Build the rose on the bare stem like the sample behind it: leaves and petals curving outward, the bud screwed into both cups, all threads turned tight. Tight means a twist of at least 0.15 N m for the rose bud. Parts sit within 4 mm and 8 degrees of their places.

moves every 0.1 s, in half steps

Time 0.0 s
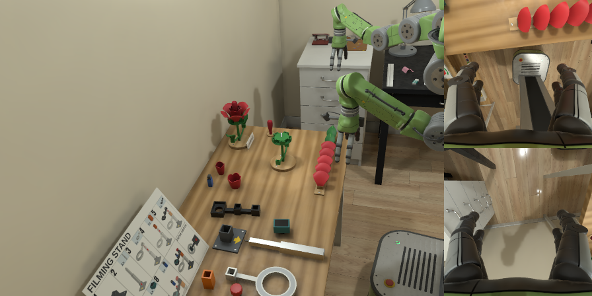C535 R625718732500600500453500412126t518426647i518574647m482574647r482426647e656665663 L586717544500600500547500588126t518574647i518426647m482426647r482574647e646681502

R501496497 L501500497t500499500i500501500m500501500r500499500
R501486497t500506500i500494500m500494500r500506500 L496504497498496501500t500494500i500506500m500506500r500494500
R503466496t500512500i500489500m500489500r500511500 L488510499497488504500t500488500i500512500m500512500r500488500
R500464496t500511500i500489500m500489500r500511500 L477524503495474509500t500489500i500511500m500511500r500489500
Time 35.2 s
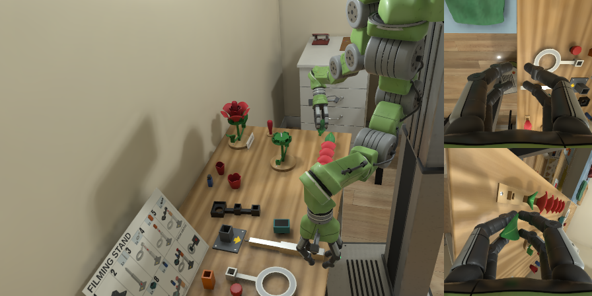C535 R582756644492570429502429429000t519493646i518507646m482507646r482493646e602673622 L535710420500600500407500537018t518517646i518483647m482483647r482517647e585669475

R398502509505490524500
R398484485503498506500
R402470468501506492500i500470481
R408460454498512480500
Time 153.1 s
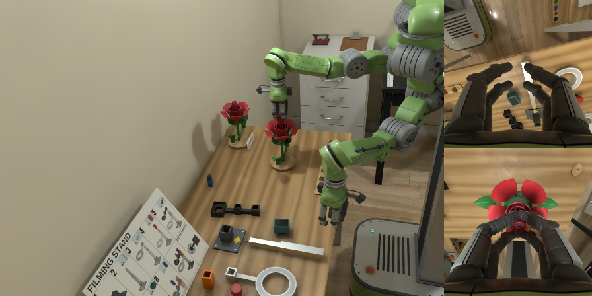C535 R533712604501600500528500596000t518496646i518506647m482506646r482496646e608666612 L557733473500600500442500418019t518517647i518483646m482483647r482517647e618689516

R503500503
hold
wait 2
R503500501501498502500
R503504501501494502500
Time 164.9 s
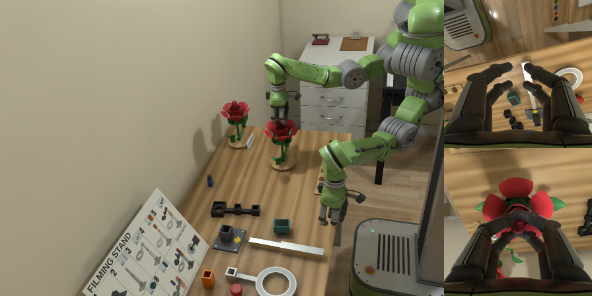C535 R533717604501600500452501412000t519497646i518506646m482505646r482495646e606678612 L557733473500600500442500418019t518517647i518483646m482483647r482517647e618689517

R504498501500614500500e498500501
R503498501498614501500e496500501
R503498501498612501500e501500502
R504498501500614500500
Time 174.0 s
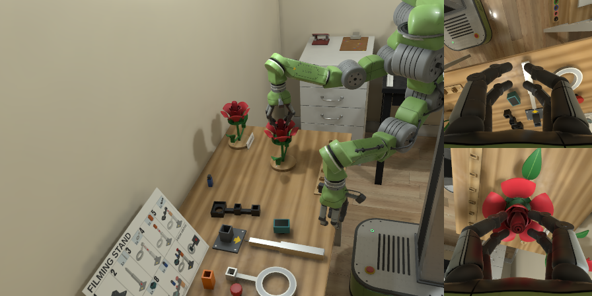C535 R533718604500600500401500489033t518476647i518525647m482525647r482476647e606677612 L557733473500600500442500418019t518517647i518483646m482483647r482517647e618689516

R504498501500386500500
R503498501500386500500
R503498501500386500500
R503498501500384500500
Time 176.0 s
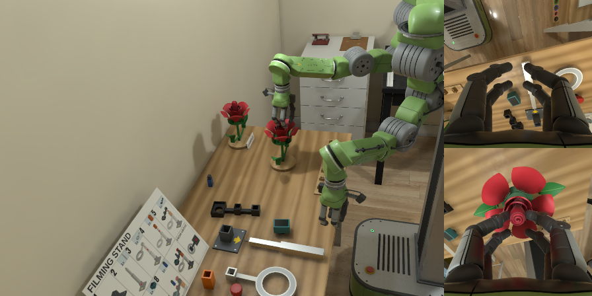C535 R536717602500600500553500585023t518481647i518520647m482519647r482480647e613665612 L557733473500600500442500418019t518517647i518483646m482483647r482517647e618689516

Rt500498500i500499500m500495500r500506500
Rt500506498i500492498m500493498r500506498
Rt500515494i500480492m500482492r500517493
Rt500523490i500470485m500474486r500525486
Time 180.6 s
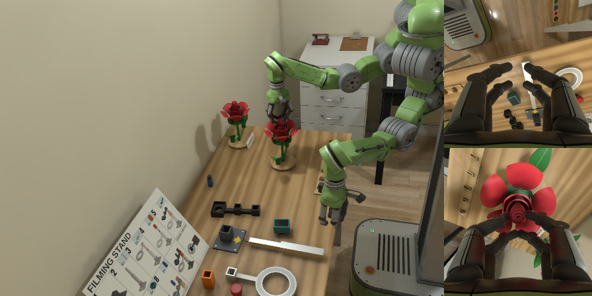C535 R532718609500600500402500482019t517483647i518518647m482505642r482494643e604682614 L557733473500600500442500418019t518517647i518483646m482483647r482517647e618689516

Rt502515494i498480491
Ri498479491r500508496
Ri498479491m500492496
Ri498479492
Ri498479492
Ri498479491
Ri498479491
Ri498479491
Rt501512495i498484494m500494497r500506497
Rt500504498i499494498m500498499r500502499
Rt500499500i500501500m500501500r500499500
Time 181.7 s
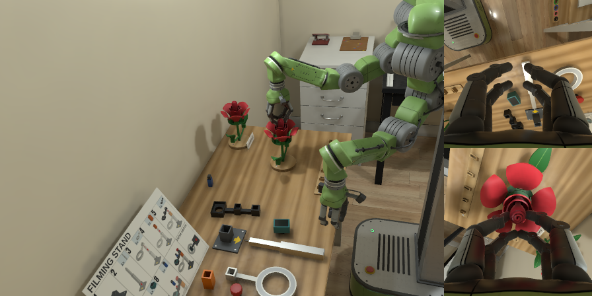C535 R532718609500600500402500482021t517482647i518519647m482506643r482493643e604682614 L557733473500600500442500418019t518517647i518483646m482483647r482517647e618689516

Rt500499500i500501500m500501500r500499500
Rt500499500i500502500m500502500r500498500
Rt500498500i500502500m500502500r500498500
Rt501495500i500505500m500508501r500492501
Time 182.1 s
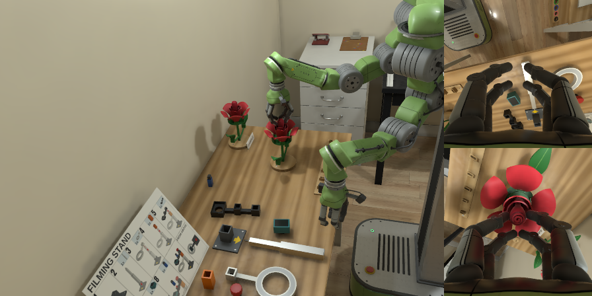C535 R532718608500600500402500482026t517479647i518521647m482508643r482491643e604682614 L557733472500600500442500418019t518517647i518483646m482483647r482517647e618689516

Rt501494500i500505500m500513503r500488503
Rt501497500i500502500m500513503r500488503
Rm500509502r500492502
Rm500506501r500495501
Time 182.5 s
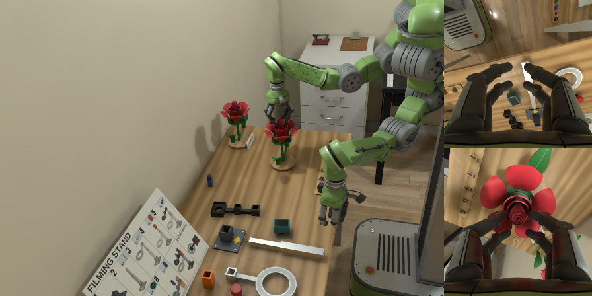C535 R532718608500600500402500482034t518475647i518525647m482522646r482478646e604682614 L557733473500600500442500418019t518517647i518483646m482483647r482517647e618689516

Rm500503501
Rm500502501
hold
Rr500499500
Rt500504500i500497500m500497500r500502500
Rt500509500i500491500m500491500r500508500
Rt500503499i500496499m500496499r500503499
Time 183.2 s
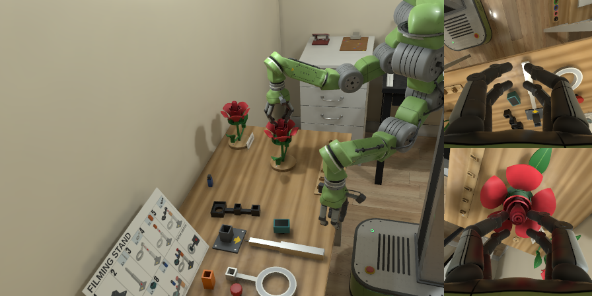C535 R532718608500600500402500482026t518479647i518521647m482521647r482479646e604682614 L557733473500600500442500418019t518517647i518483646m482483647r482517647e618689516

Rt500510496i500485495m500485495r500515495
Rt500518492i500474488m500475488r500525489
Rt500523489i500467483m500470484r500530485
Ri500468484m500480490r500520490
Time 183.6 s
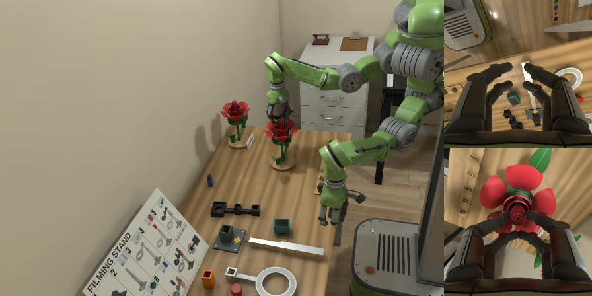C535 R532718608500600500402500482019t518482646i518518646m482505641r482495641e604682614 L557733473500600500442500418019t518517647i518483646m482483647r482517647e618689517

Rt500523490i500467484
Rr500518491
Rm500482490
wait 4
R505496503500510500500t500522490i500468484m500483491r500517491
R507496502500522500500e503492501 Le497502499
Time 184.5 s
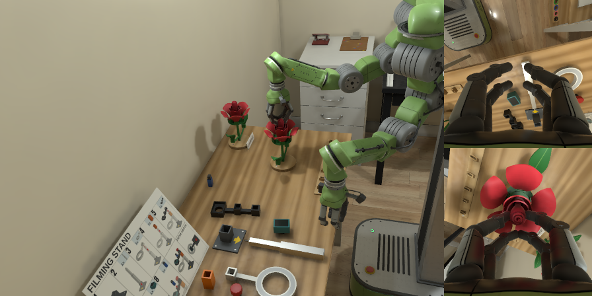C535 R532718608500600500401500484019t518483646i518518646m482505642r482495642e604682614 L557733473500600500442500418019t518517647i518483646m482483647r482517647e618689516

R509498501500536500500
R511496501498546501500
R511496503498552501500
R511498501500550500500t502521491i500469484m500484491r500516491
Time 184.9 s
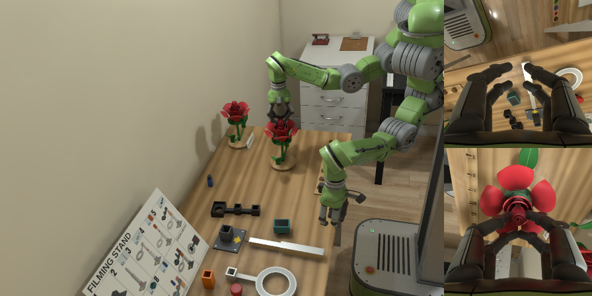C535 R534718608500600499401500514019t517483646i518518646m482505642r482495642e606683614 L557733472500600500443500418019t518517647i518483646m482483647r482517647e618689516

R509498503500542500500
R508498504500532500500i500470485
R506498504500518500500t501519492m500485492r500515492
Ri499470485
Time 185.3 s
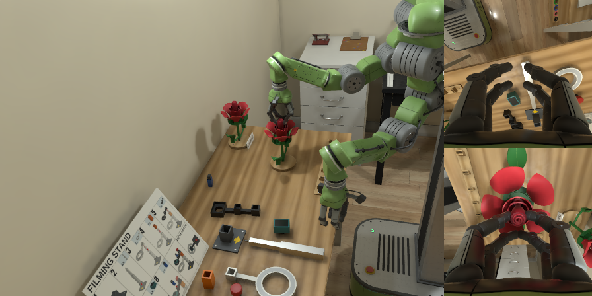C535 R534718608500600500407500536019t518483646i518518646m482505642r482495642e606683614 L557733472500600500442500418019t518517647i518483646m482483647r482517647e618689516

Ri499470485
hold
Ri499471486m500486493r500514493
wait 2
Rt501510497i499485495m500493497r500507497
Rt500499500i500499500m500499500r500501500
Ri500501500m500501500r500499500
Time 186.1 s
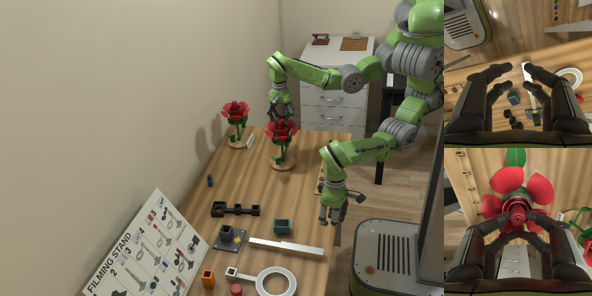C535 R534718608500600500407500536021t517482647i518519647m482506643r482494642e606683614 L557733473500600500442500418019t518517647i518483646m482483647r482517647e618689517

Rt500499500i500501500m500501500r500499500
Rt500499499i500502499m500502499r500498499
Rt500498500i500502500m500502500r500498500
Rt500494500i500505500m500511502r500489502
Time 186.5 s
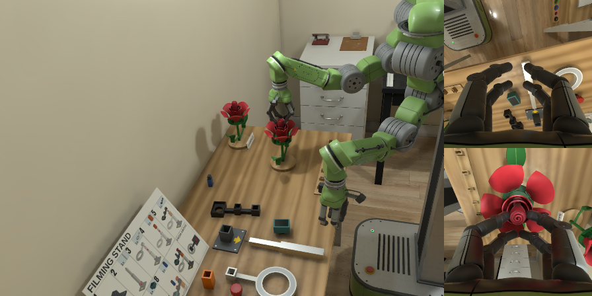C535 R535718608500600500407500537026t517479646i518522647m482509642r482491642e606683614 L557733473500600500442500418019t518517647i518483646m482483647r482517647e618689516

Rt501494500i500504500m500513503r500487503
Rt501497500i500502500m500512503r500488503
Rt501500500m500508502r500492502
hold
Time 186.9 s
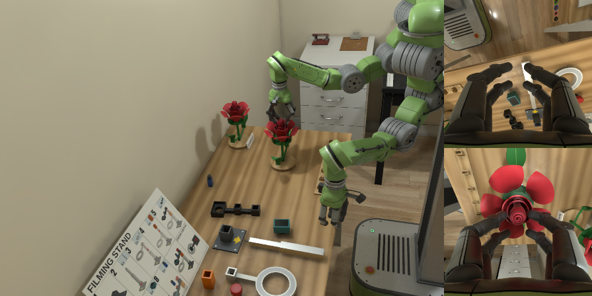C535 R535718608500600500407500536033t518475646i518525647m482522646r482478646e606683614 L557733473500600500442500418019t518517647i518483646m482483647r482517647e618689516

Rm500503501
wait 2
R503492501
R503482501
R505468503
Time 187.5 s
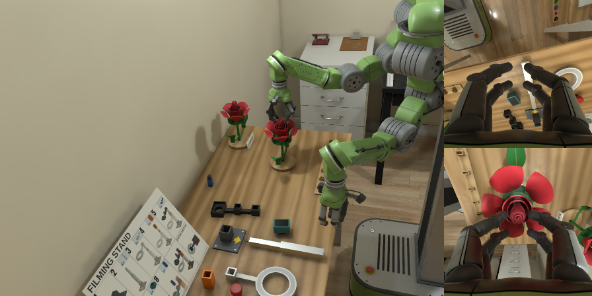C535 R534716608500600500407500536033t519475646i518524647m482524647r482476646e606682614 L557733473500600500442500418019t518517647i518483646m482483647r482517647e618689516

R504458507500502500500
R502460527503506501500
R502468552505510503500
R502482577505516503500
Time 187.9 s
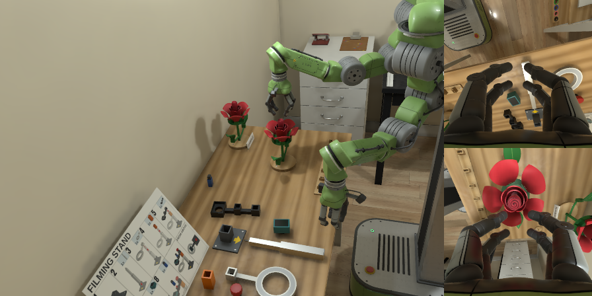C535 R535709614499600502408498540033t519475646i518524647m482524647r482476646e607675616 L557733472500600500442500418019t518517647i518483646m482483647r482517647e618689516

R503496594506518504500
R506502601504518505500
R510500602500516506500
R514498603497518505500
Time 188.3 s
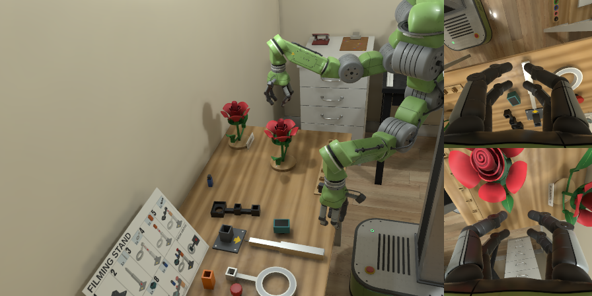C535 R535708634496600503414495552033t519475646i518524647m482524647r482476646e608677624 L557733473500600500442500418019t518517647i518483646m482483647r482517647e618689516

R520496599496520501500
R520496588496524495500
R521496577496524493500
R518496555496518495500
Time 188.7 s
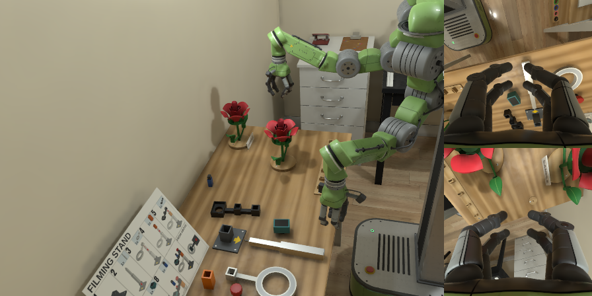C535 R539708653498600501424498565033t519475646i518524647m482524647r482476646e609675634 L557733473500600500442500418019t518517647i518483646m482483647r482517647e618689516

R513496534499512496500
R507496515
hold
hold
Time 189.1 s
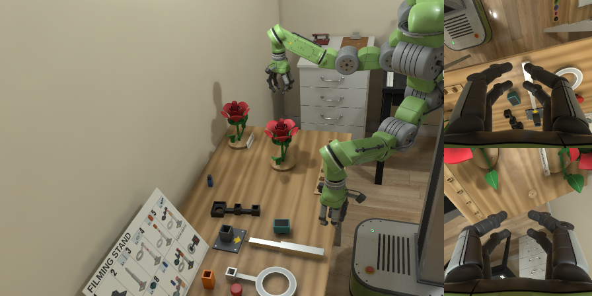C535 R540708657500600500428500569033t519475646i518524647m482524647r482476646e609673636 L557733473500600500442500418019t518517647i518483646m482483647r482517647e618689516

hold
hold
hold
hold
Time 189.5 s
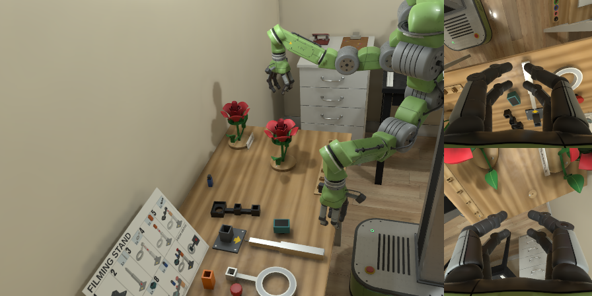C535 R540708657500600500427500569033t519475646i518524647m482524647r482476646e609673636 L557733473500600500442500418019t518517647i518483646m482483647r482517647e618689516

hold
hold
hold
hold
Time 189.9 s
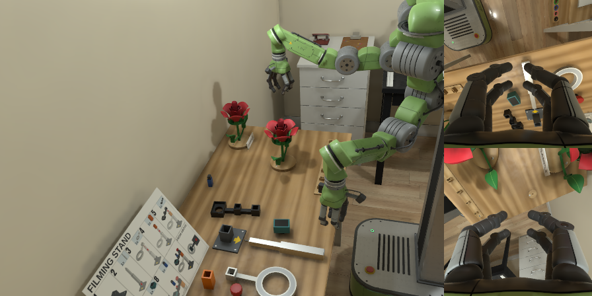C535 R540708657500600500427500569033t519475646i518524647m482524647r482476646e609673636 L557733473500600500442500418019t518517647i518483646m482483647r482517647e618689516

done
